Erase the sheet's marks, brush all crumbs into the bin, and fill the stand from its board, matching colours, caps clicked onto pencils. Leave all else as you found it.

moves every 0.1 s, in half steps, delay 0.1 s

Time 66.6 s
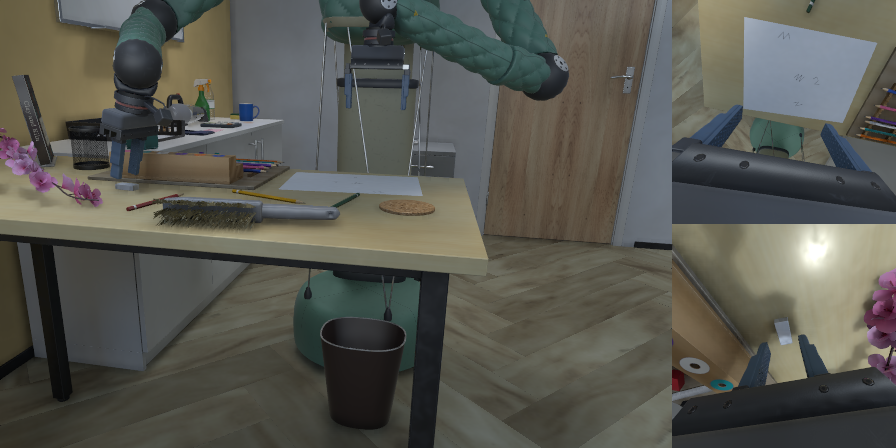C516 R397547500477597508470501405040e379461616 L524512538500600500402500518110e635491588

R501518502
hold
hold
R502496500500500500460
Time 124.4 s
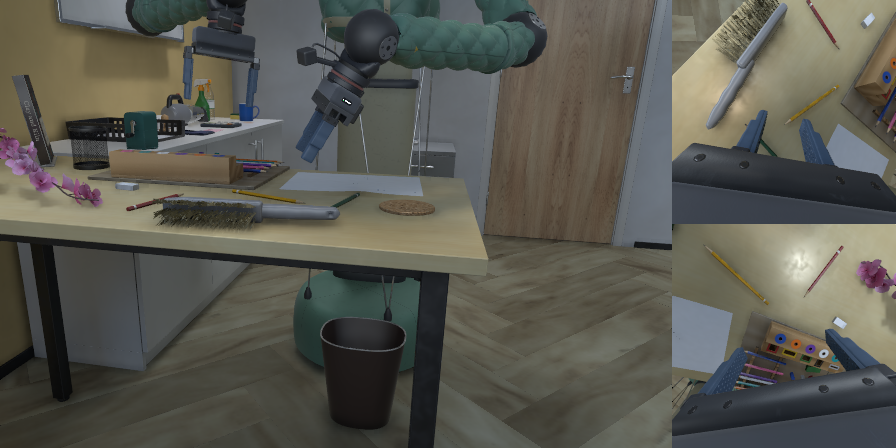C516 R450512505490599493407488464110e383461611 L486530463447585503484487598047e599470554

R606552513488544489500e566562491 L460522410476528523500
R604550511488542489500 L473534440482518514500
R604548511491540487500 L487542470490510508500
R594542512492536490500 L498532493
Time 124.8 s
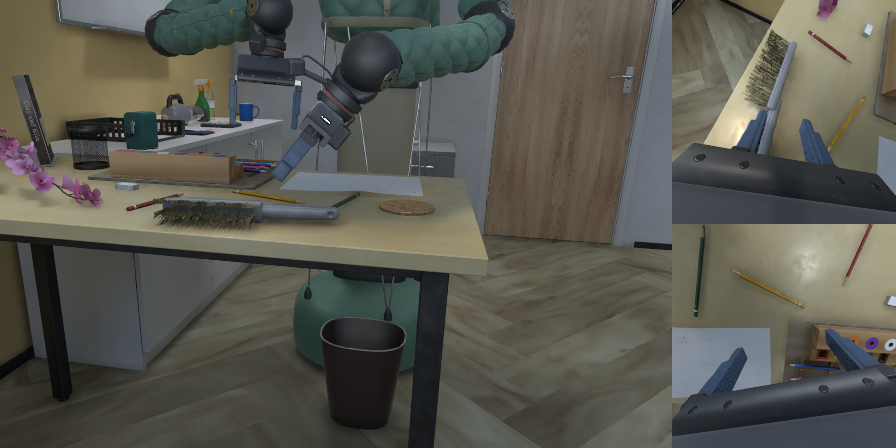C516 R471523506496599488400495495110e396474611 L479536447436577502502499600047e580466551

R568530510494528492500 L502508500
R542518506497516495500
R516504502499506498500
hold
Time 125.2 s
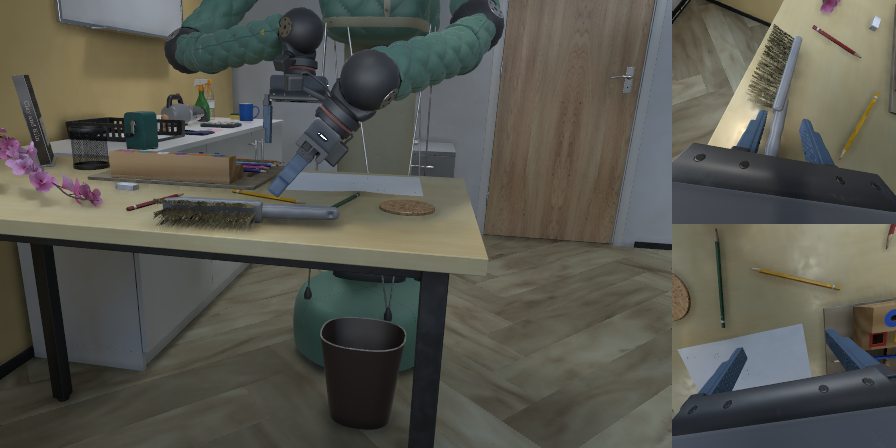C516 R483529508498599485401500512110e402480612 L479539446436576502503500600047e579466551

hold
L499518498
L498540493
L497550497
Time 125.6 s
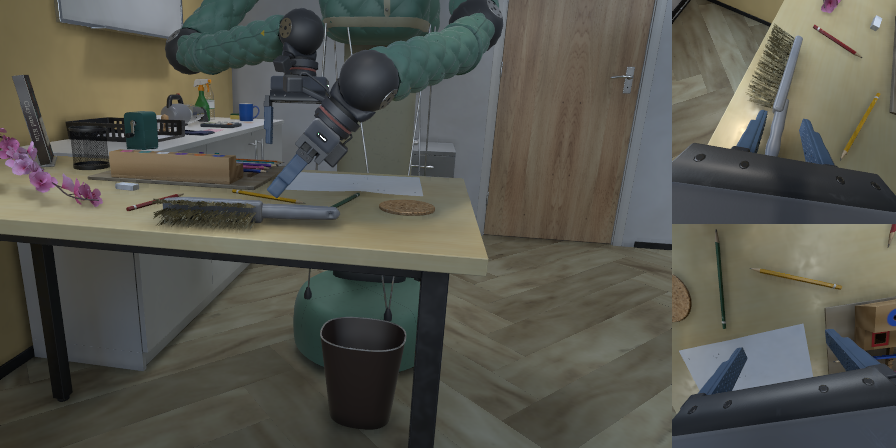C516 R483529508498599485401500512110e402480612 L478542445436577502503500600047e573464550

L500542502
L502524507
hold
hold
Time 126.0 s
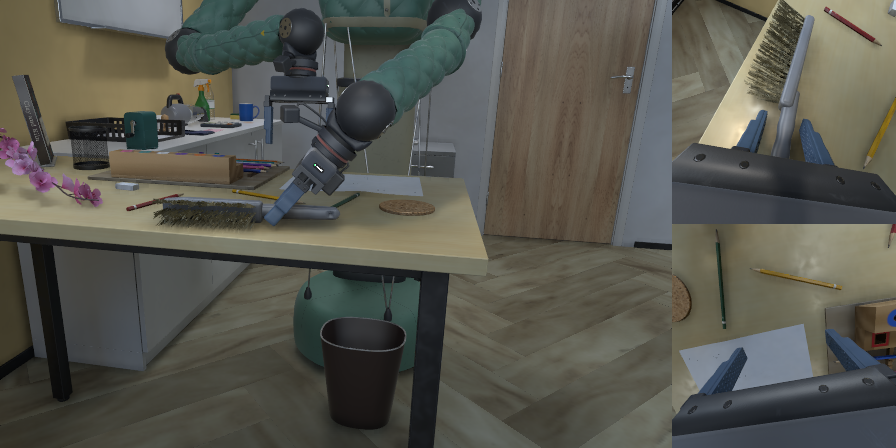C516 R483529508498599485401500512110e402480612 L477551444436576502503500600047e566462550

L507492506500500500460
L507492506500500500460
L504492507500500500460
hold
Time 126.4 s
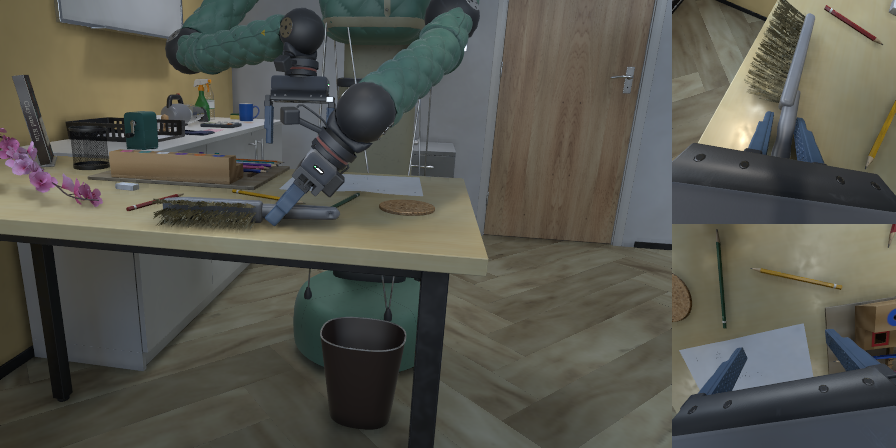C516 R483529508498599485401500512110e402480612 L477551444436576502503500600022e565461550

hold
hold
L504466507
L506438508
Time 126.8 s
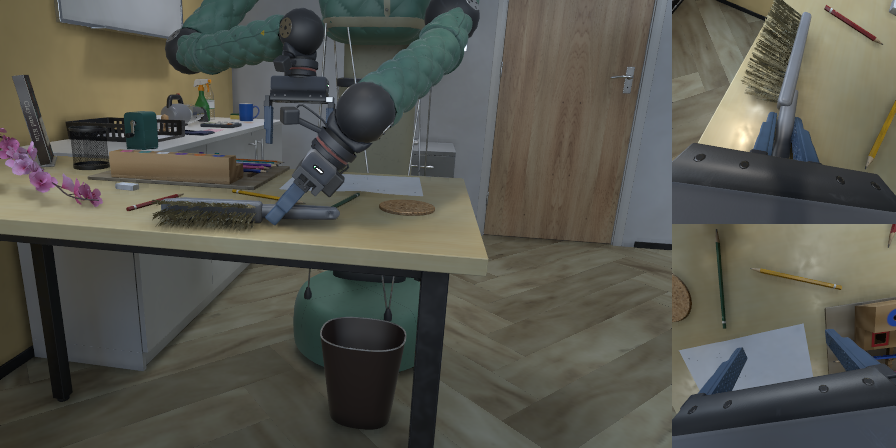C516 R483529508498599485401500512110e402480612 L477550444436577502503499600022e567462550

L519410509e562504492
L537404517e576504492
L565424528503500503500e588510503
L587452540507500504500e591520514
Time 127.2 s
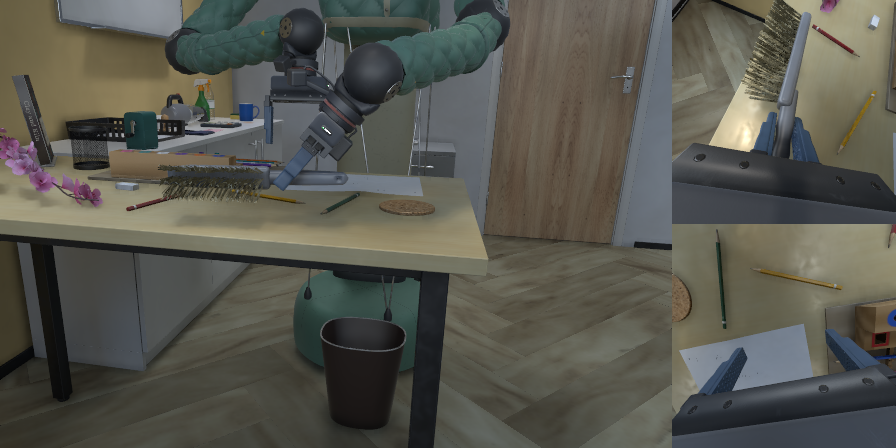C516 R483529508498599485401500512110e402479612 L484533447436577502503499600022e588466551

L602478547509500504500e591524522
L600484547507500504500e587520525
L602486547508500502500e584516526
L603488550508502502500e584514528
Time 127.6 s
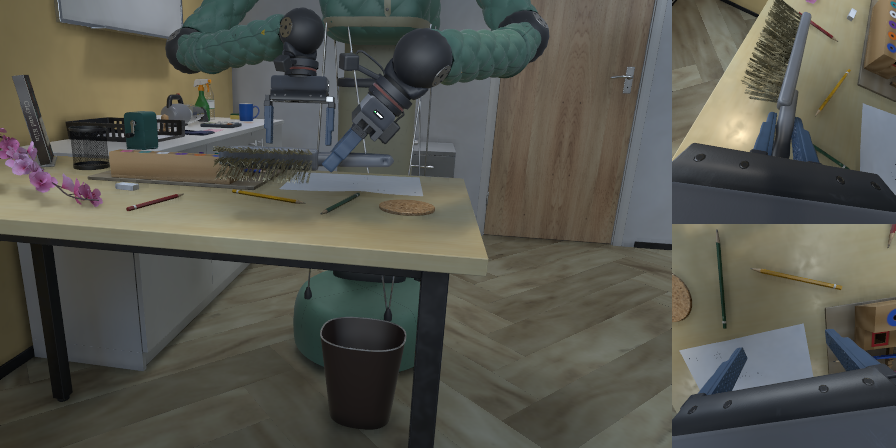C516 R483529508498599485401500512110e402479612 L504531457436577506503494600022e611472557

L604486548508502502500
L603486550508500502500
L598488553510500502500
L596488556512500503500
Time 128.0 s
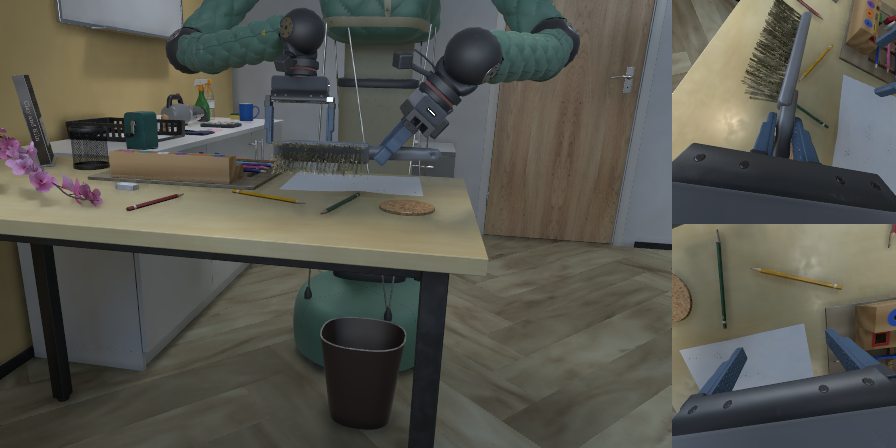C516 R483529508498599485401500512110e402480612 L522529465436576510503490599022e627473563

L591492565516502502500
L581494575520502503500
L572498587527502500500e556500534
L556500600531504499500e548500532
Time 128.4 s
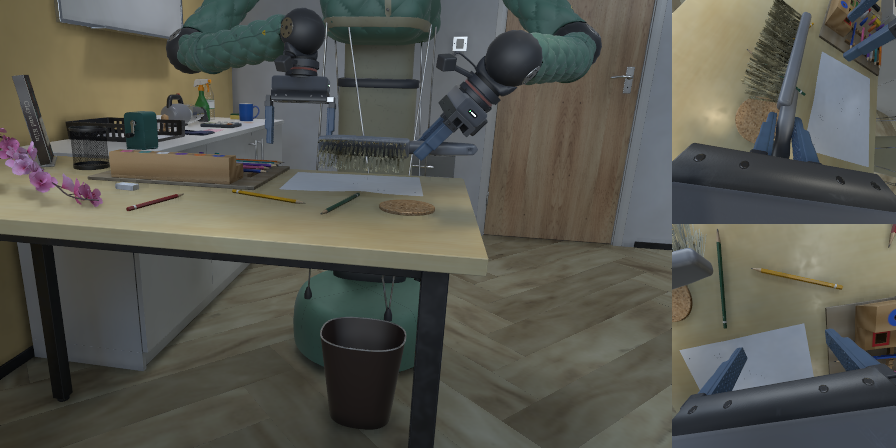C516 R484529508498599485401500512110e402480612 L542528481436574522504475597022e648474575

L536504607537504499500e530504528
L517508615542506498500e515512524
L502512618544506496500e502516519
L492510619547506493500
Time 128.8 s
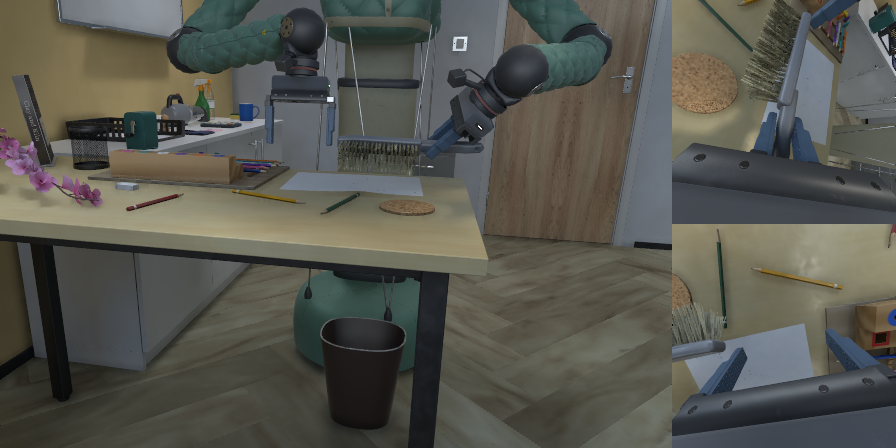C516 R483529508498599485401500512110e402479612 L547530501439568540506453588022e654475580

L488512618547508491500
R501500502 L485512612543508492500
R518510500 L486516569532506493500
R538524497 L486516525522504495500
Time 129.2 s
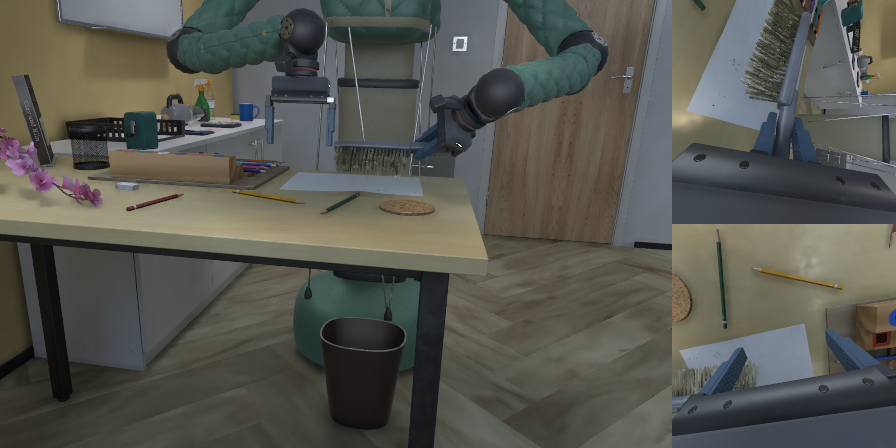C516 R485530508498599485401500512110e403480612 L545534524446556563505427569022e654479586

R560538492 L488510499513504499500
R568548490e563518470
R574552491
R570550492
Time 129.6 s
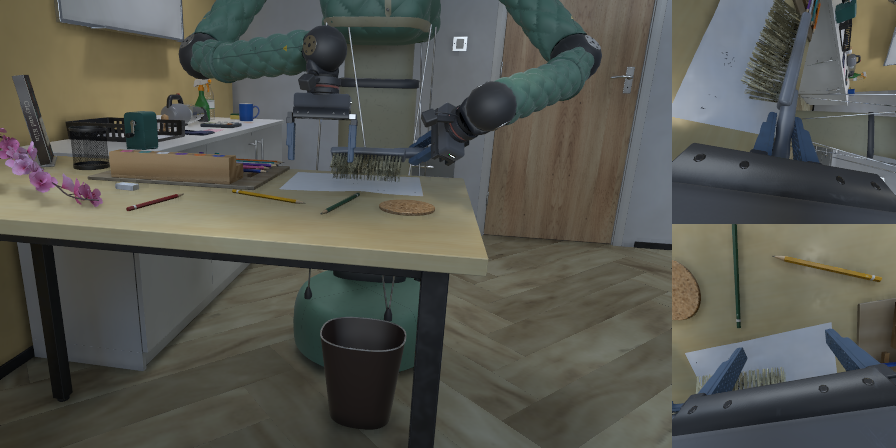C516 R498540505498599485401500512110e414484607 L544536524448552567506424564022e651480584

R550550498
R523546499 L499496504
R504530501
hold
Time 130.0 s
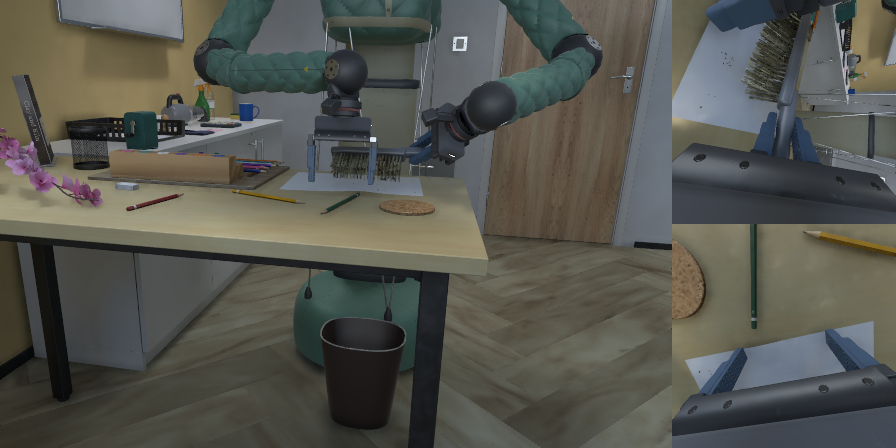C516 R505549504498599485401500512110e421487607 L544536524448553567506424564022e651480584

hold
R500496502
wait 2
L497494503
R498496501
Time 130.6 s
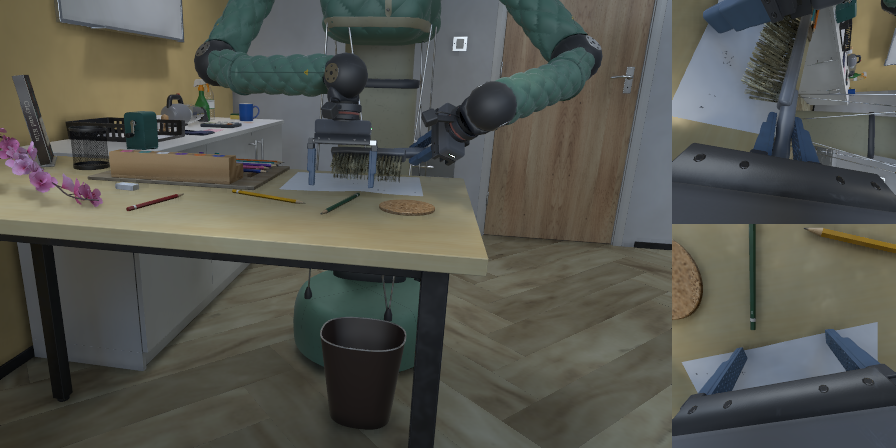C516 R505549504498599485401500512110e422487607 L544536524448553567506424564022e651480584

hold
hold
hold
R498506500 L498500501
R497516497 L498508501
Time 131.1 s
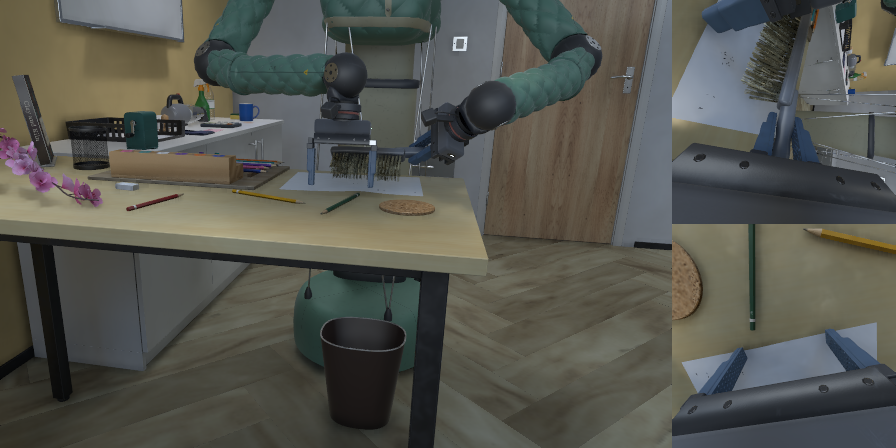C516 R505549504498599485401500512110e422487607 L544536524448553567506424564022e651480584

R496518499 L498524501
R498512501 L501536506
R498508501 L504526519
L506510536
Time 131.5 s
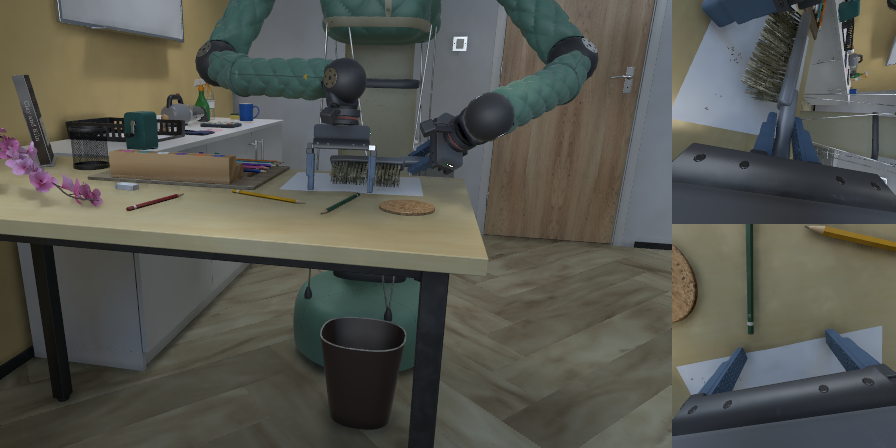C516 R505552503498599485401500512110e422488607 L544542526447552567506424564022e649482585

L506498551e523502522
L508498562e529500525
L511496566
L511498566
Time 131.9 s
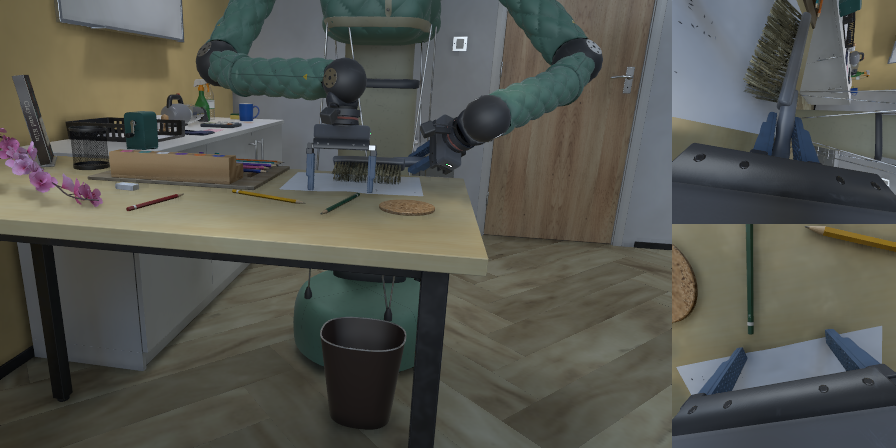C516 R505552503498599485401500512110e423488607 L546542537447553567506424565022e657482592

L509496566
L509496566
L511496566
L511496564
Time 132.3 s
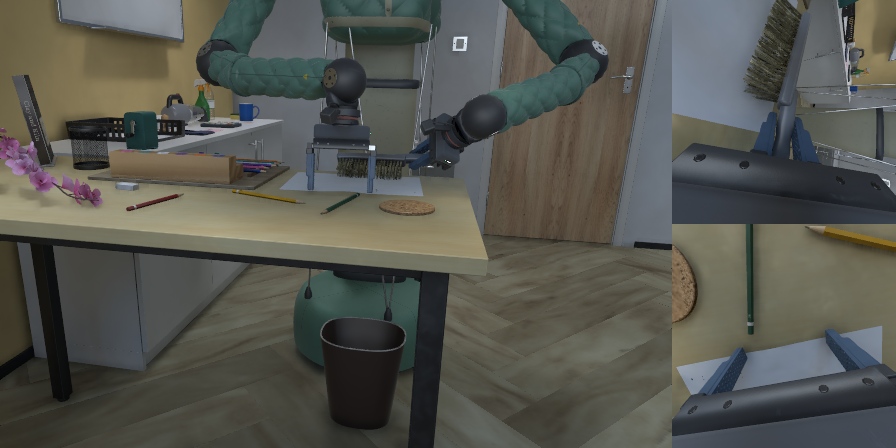C516 R505552503498599485401500512110e423488607 L547542549447553567506424565022e662482598

L508496560
L506494553
L508492545
L507492539
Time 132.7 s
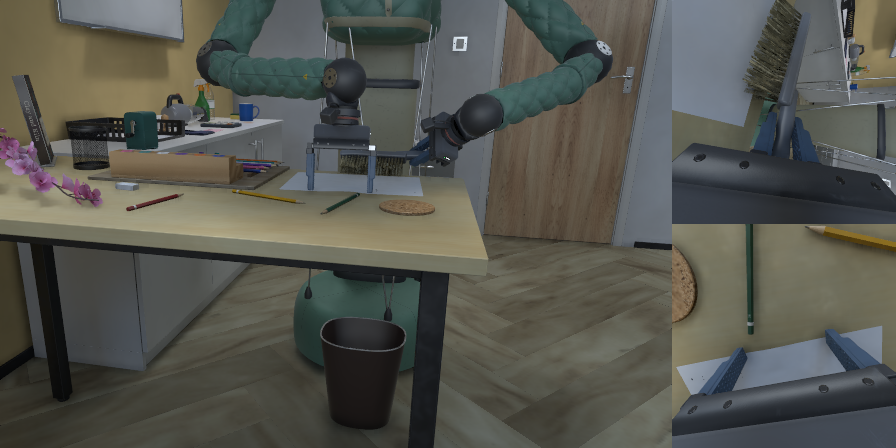C516 R505552503498599485401500512110e423488607 L550542561447553567506424565022e670481606

L503494530
L503496521
L502496517
L502496517
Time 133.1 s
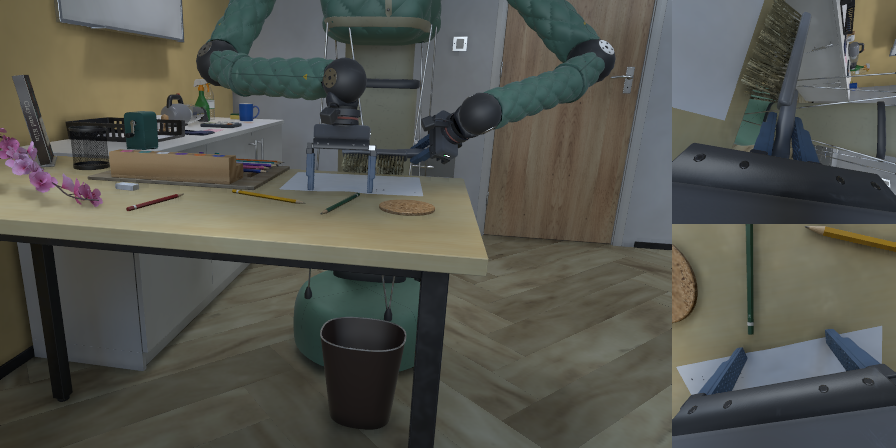C516 R505552503498599485401500512110e423488607 L551542566448553567506424564022e672480608

L500496518
L502492519
L502472519
L502454517
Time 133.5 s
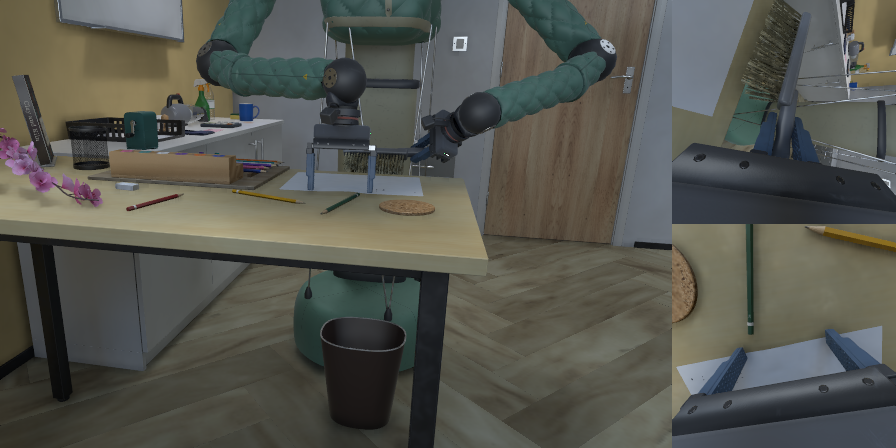C516 R505552503498599485401500512110e423488607 L551541569448553567506424564022e674480610

L502462511
hold
L497494503501500502500
L498496501
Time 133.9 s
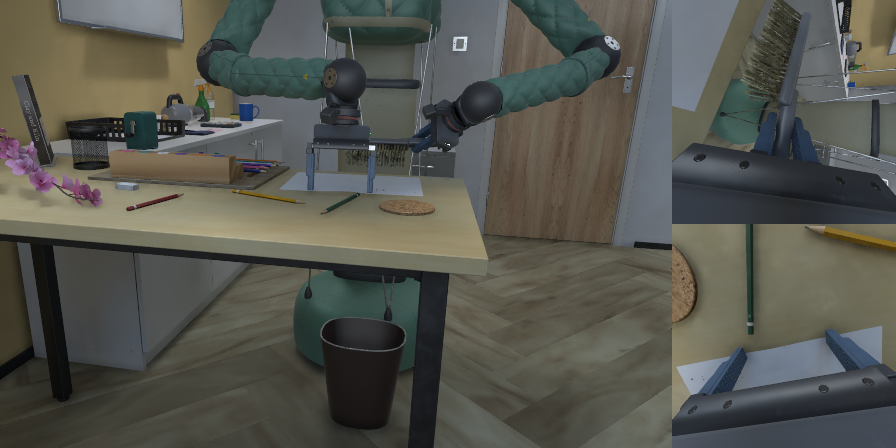C516 R505552503498599485401500512110e423488607 L552535571447552567506424564022e676478610

hold
hold
hold
hold
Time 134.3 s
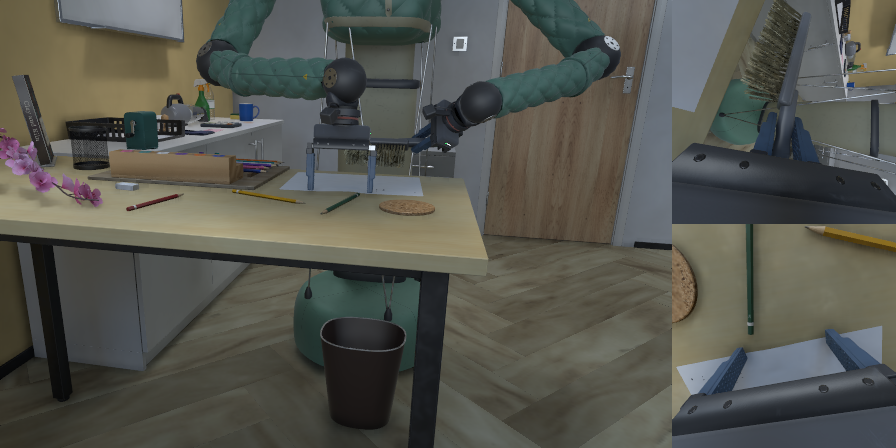C516 R505552503498599485401500512110e423488607 L552536570447552567506424564022e676478611

hold
hold
hold
hold
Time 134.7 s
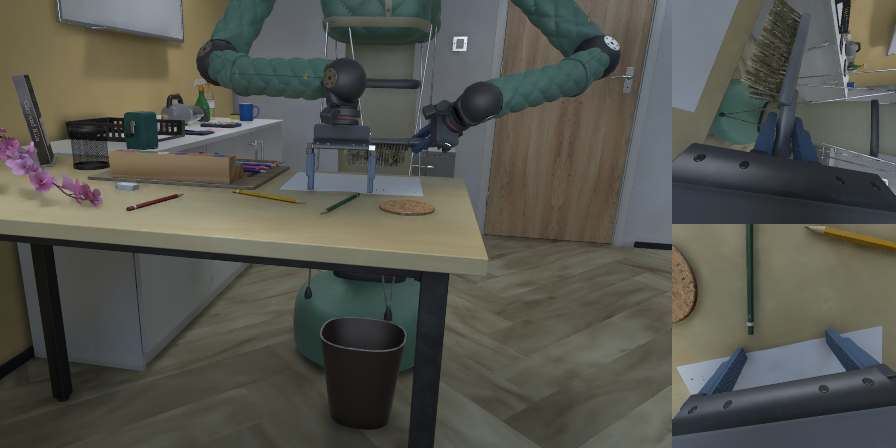C516 R505552503498599485401500512110e423488607 L552536570447552567506424564022e676478611

hold
hold
L515490481
L533484458500498502500
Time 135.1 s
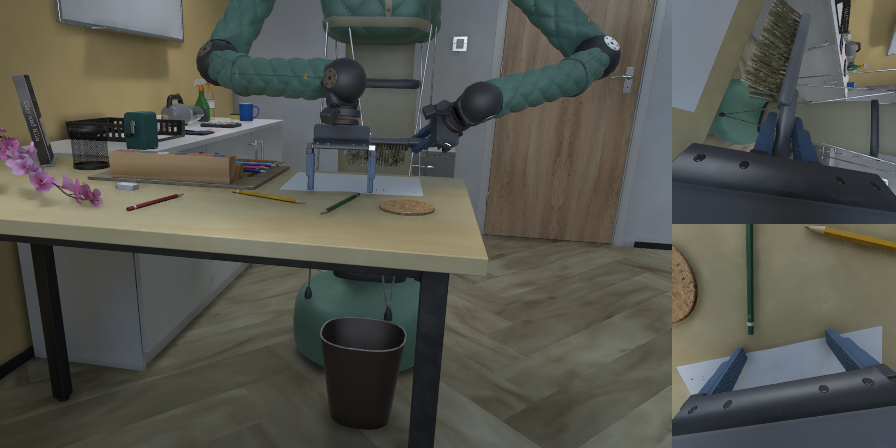C516 R505552503498599485401500512110e423488607 L553535569447552567506424564022e677477610

L553478435e512474474
R497502503 L561478426500496500500
R486474505 L564474415
R474448506e472482495 L560476412500496500500
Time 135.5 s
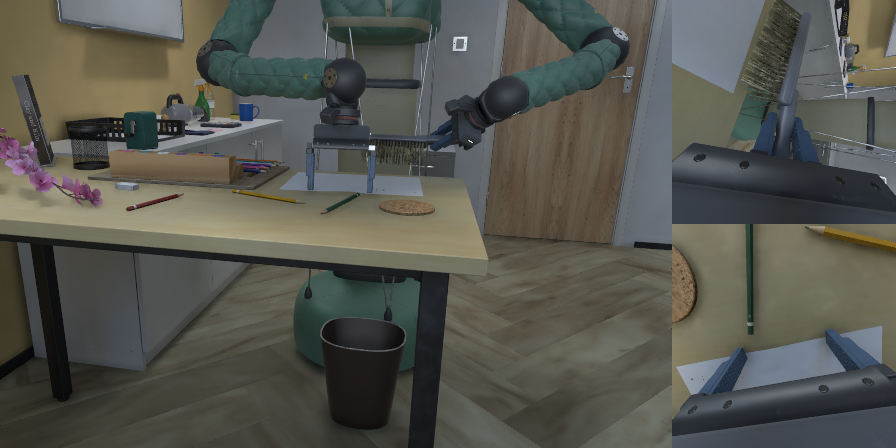C516 R504551504498599485401500512110e422488607 L564531554446552566505424564022e680472606

R455466508 L550480405500496500500
R448510512 L532488403500494500500
R460526513 L504496396500490502500
L479508398500488502500
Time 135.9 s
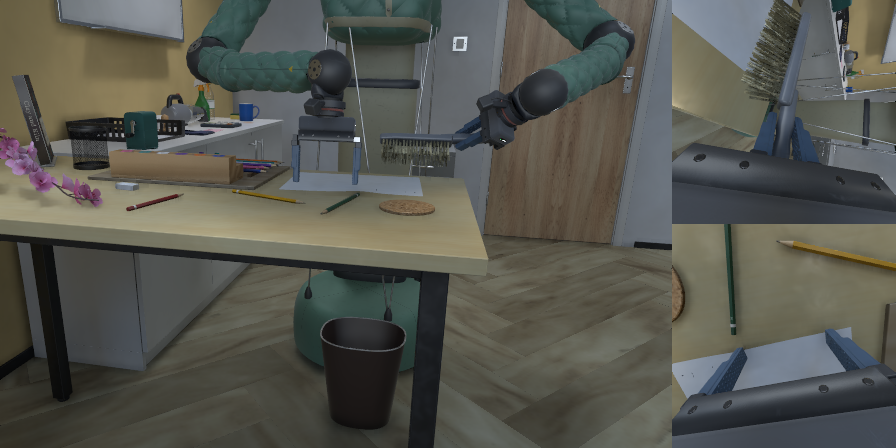C516 R495549505498599485401500512110e415486610 L571529533443552563502423564022e676470598

L460516402500488500500
L451520404500488500500
L460522420
L476520439498496501500e438508450
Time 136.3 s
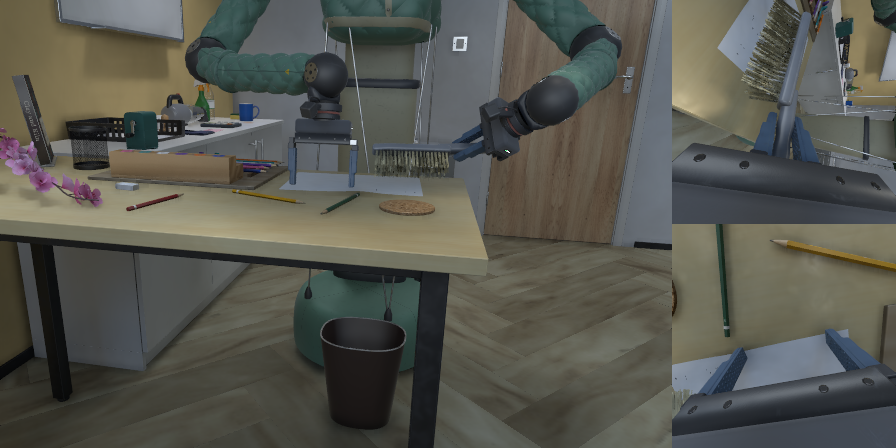C516 R495550505498599485401500512110e415486610 L564534514438552559497423564022e662475587

L488510466
hold
L497498503
hold
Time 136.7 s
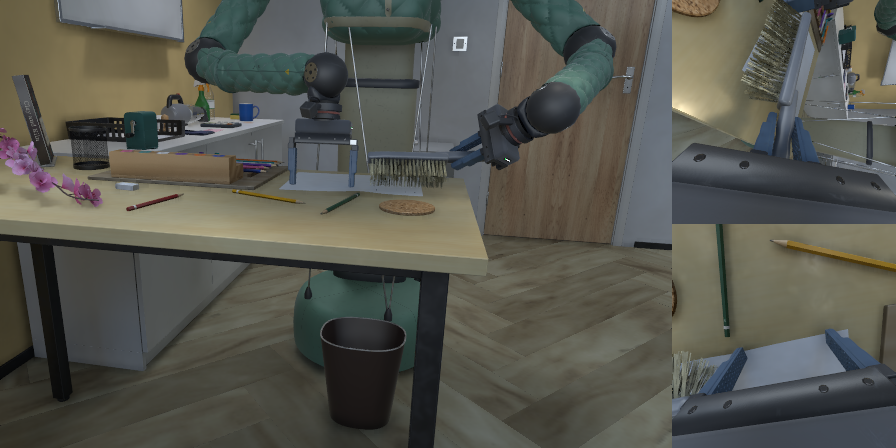C516 R495549505498599485401500512110e415486610 L563535509438552558496424565022e659475584

L496498501
R500508500 L485502501
R500516498 L475508500
R500518498 L479524501
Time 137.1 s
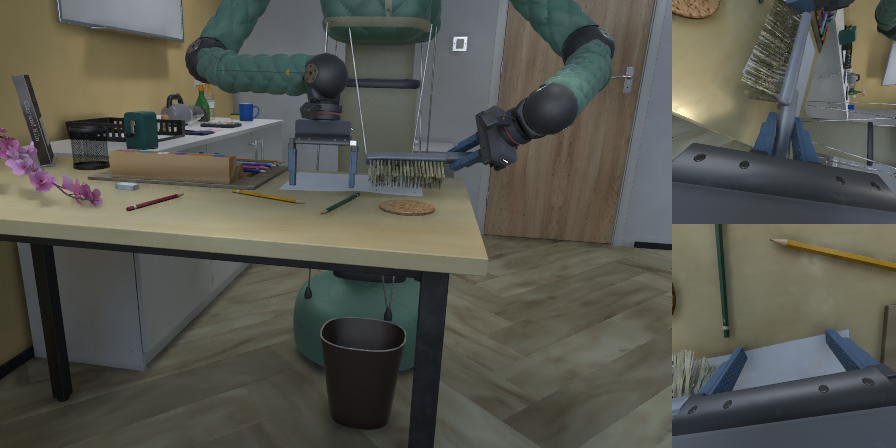C516 R496551505498599485401500512110e415486610 L560537509438552559497424565022e656476583

R498512500 L491536504
L499528520
R499508504 L500510535
L503498548
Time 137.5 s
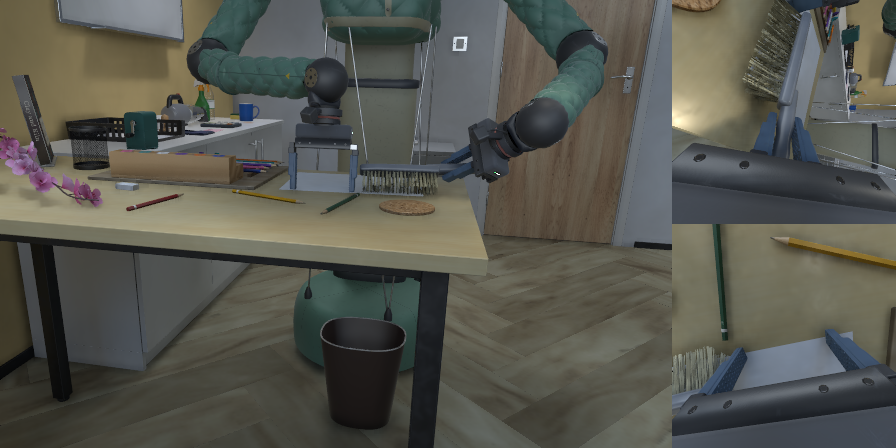C516 R496552504498599485401500512110e416486610 L559542511438552558497424565022e654478584

L501494556
L500494558
L500492549
L499488529
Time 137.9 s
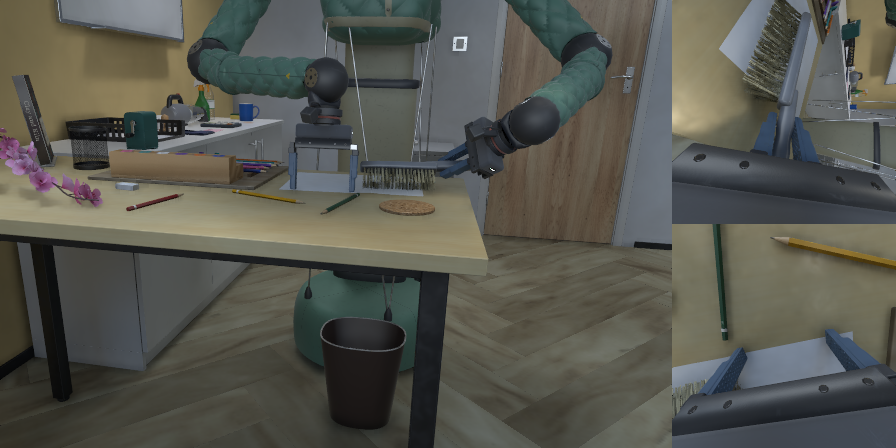C516 R496552504498599485401500512110e416486610 L560542523438552558496424565022e662479592

L500480502
L499468487
L498460489
L499468494e499490485
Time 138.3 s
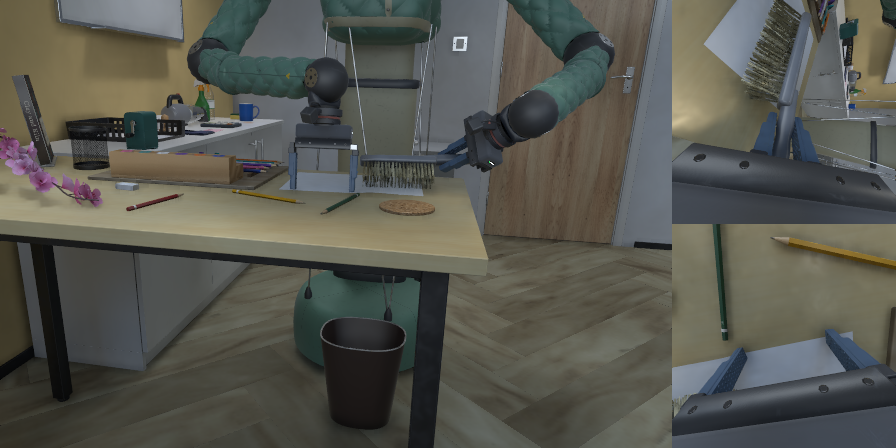C516 R496552504498599485401500512110e416486610 L560537522438552558496424565022e663477592

hold
L498494501
hold
hold
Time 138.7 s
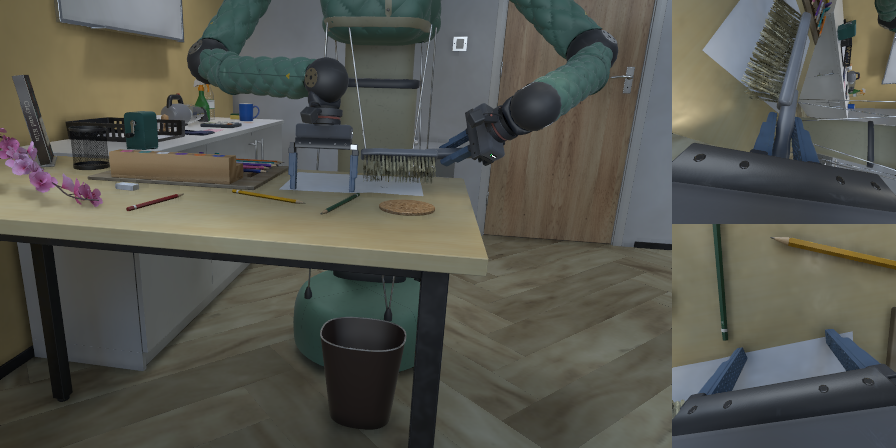C516 R496552504498599485401500512110e416486610 L560536522438552558496424565022e664476591

hold
hold
R499482504
R507458504502500499500 L497494503500496502500
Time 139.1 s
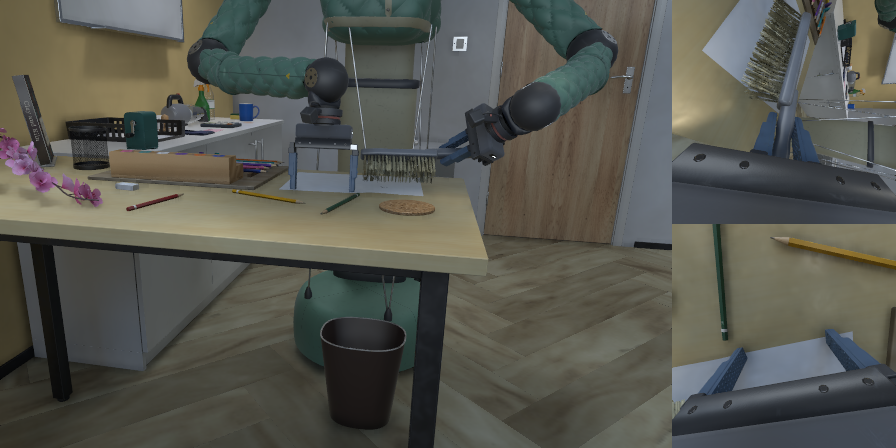C516 R496552504498599485401500512110e416486610 L560536522438552558496424565022e664476591

R542452504517500498500 L488490516500486502500
R582466510532500497500e579490435 L479486526500478500500
R610480512542500496500e611490424 L483492512500478500500
R608494514542500496500 L491502487501486502500
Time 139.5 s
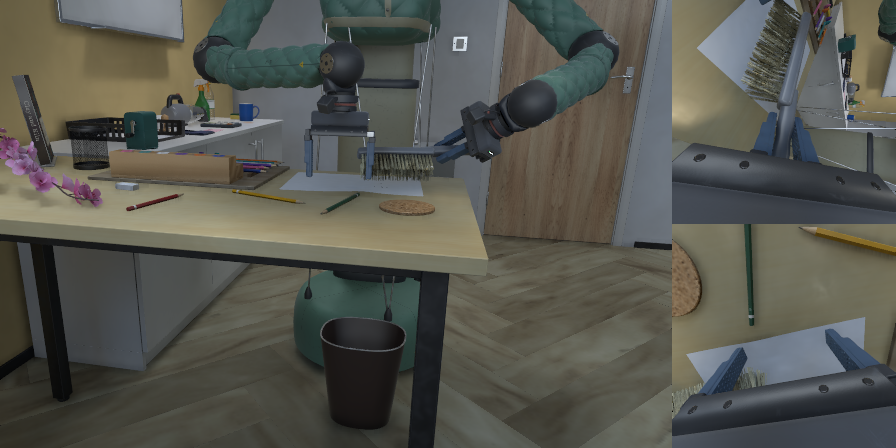C516 R510544506500600504401500512110e427485600 L557534525432553550488424564022e668477597

R578514509532500497500 L494504482501494502500
R544534506519500498500 L494500492500498502500
R515526506
hold
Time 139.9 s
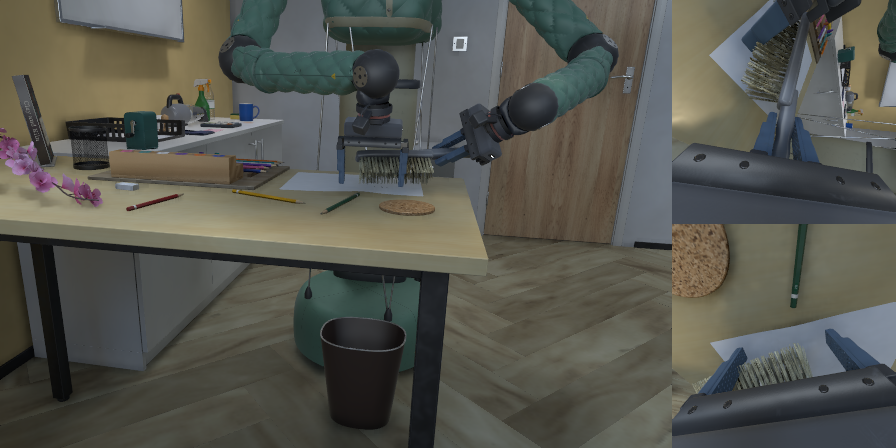C516 R521549506502598520401499512110e441485595 L556536522430552549487423563022e666478596

R499496504
hold
hold
L500498500
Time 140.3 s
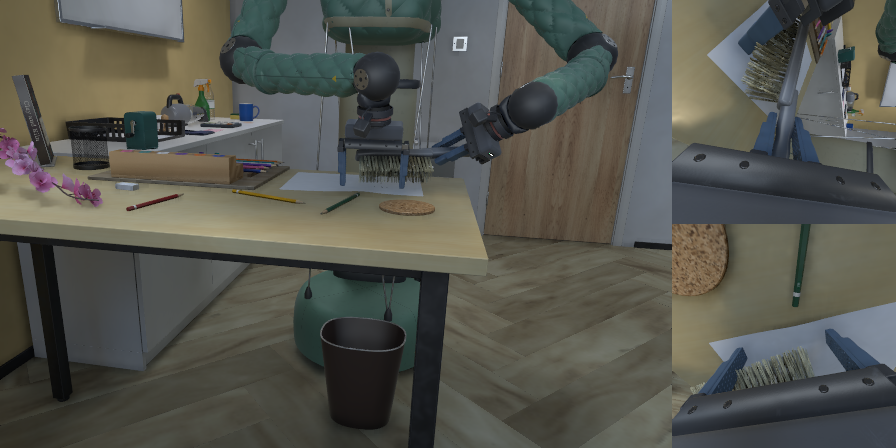C516 R521549507502598519401500512110e441485595 L556535522430552548487424563022e667478596

R498498500
L498498500
R498498501
hold
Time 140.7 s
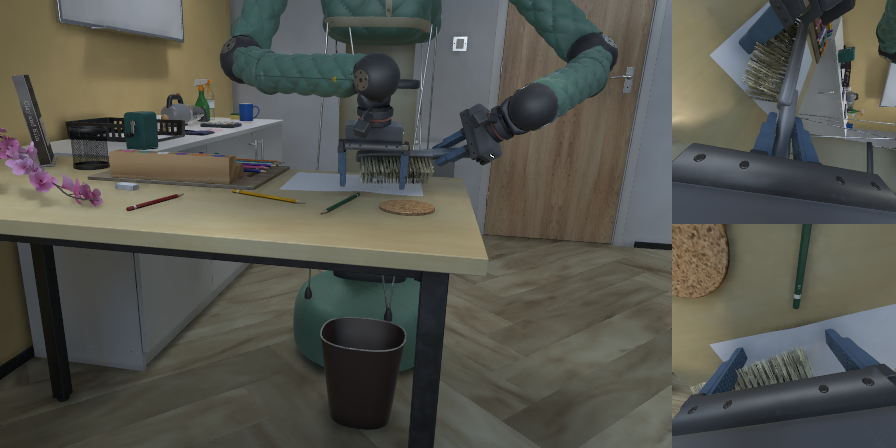C516 R521549506502598519401500512110e441485595 L556536522430552549487423563022e666478596

hold
hold
R502504500 L500500502
R504512499 L500508502
R502514500 L499524504
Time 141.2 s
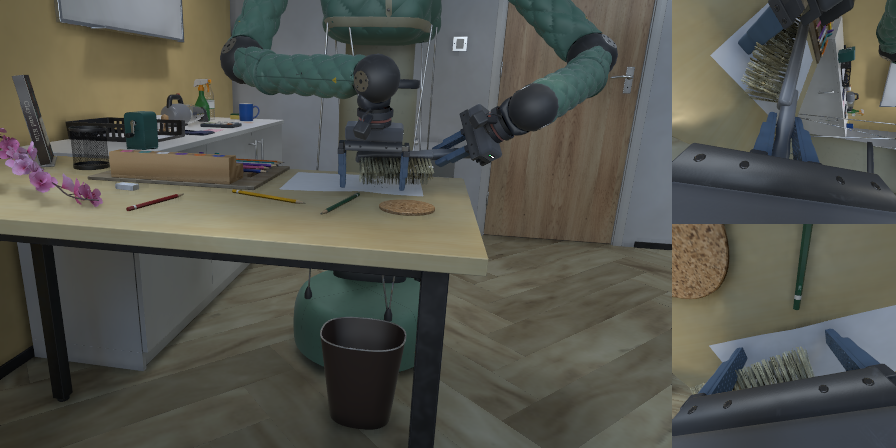C516 R522551506502598519401500512110e442485595 L556537522430552549487424563022e666478596

R500512502 L499536506
L495528519
R497508503 L493510537
L493500554
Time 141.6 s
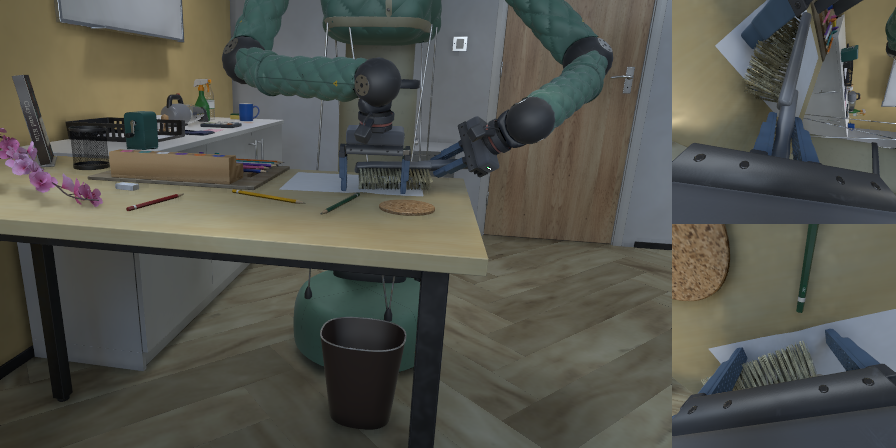C516 R522552506502598519401500512110e442486595 L556542524430552548487424563022e664480597

L493496564500500500500
L492498566
L492498568e521496526
L490496568e519496523
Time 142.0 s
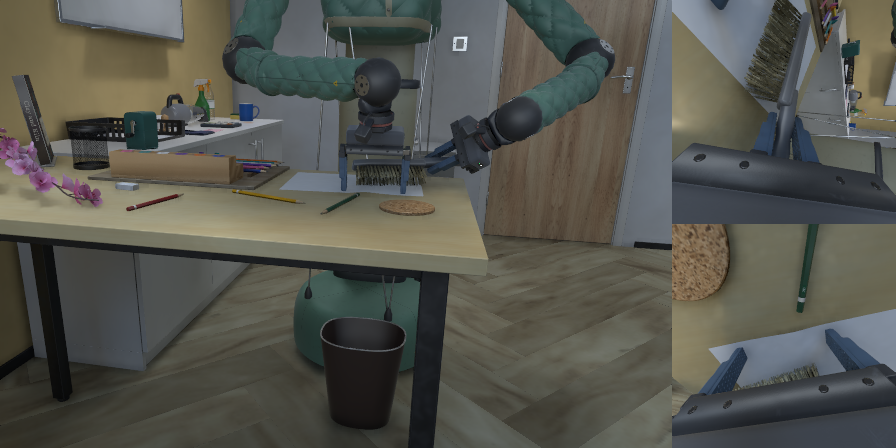C516 R522552506502598519401500512110e443485595 L554543538429552548487424563022e671480606

L492496568
L492496568
L490496568
L491496564
